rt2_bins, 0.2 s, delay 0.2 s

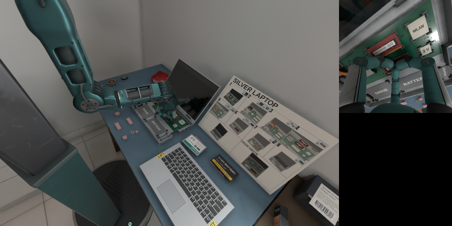R 359 -159 807, 2 0 -100, -100 -9 -2, 6, tips 0 -14 135, 9 5 134, -9 5 134. Base. Camera -140 -401 1419, 63 29 -72, 49 -87 8

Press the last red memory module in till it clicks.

0 128 128 128 128 128 128 241 128 125 127 128 128 127 128 128 127 128 128 128
